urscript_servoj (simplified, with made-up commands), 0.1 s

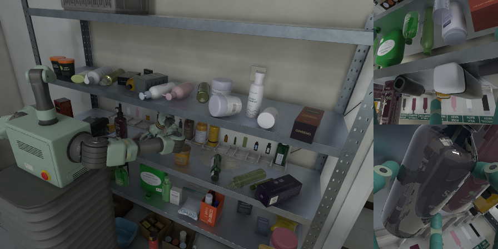R joints 77 30 -77 77 125 -83 -25, 587 -70 1021, 1 54 -84, -1 84 54, 93, tips 0 -56 147, 47 28 146, -46 27 146. L joints -47 66 49 139 102 -83 -34, 326 395 1026, 46 -25 -85, 2 96 -27, 142, tips 0 82 147, 71 -41 147, -71 -41 147. Torso joints 454. Base. Camera -458 -815 1766, 81 38 -44, 44 -89 5
right: servoj([1.3483, 0.5242, -1.3513, 1.3366, 2.1872, -1.4506, -0.4356])
right: rq_move(88)
right: set_thumb([0.000, -0.056, 0.147])
right: set_index([0.047, 0.028, 0.146])
right: set_middle([-0.046, 0.027, 0.146])
left: servoj([-0.8196, 1.1528, 0.8591, 2.4180, 1.7766, -1.4478, -0.5920])
left: rq_move(0)
left: set_thumb([0.000, 0.082, 0.147])
left: set_index([0.071, -0.041, 0.147])
left: set_middle([-0.071, -0.041, 0.147])
set_torso([0.454])
set_base([0.000, 0.000, 0.0000])

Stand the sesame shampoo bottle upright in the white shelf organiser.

right: rq_move(87)
right: set_thumb([0.000, -0.058, 0.147])
right: set_index([0.046, 0.027, 0.146])
right: set_middle([-0.045, 0.026, 0.146])
set_base([0.000, 0.000, -0.0001])
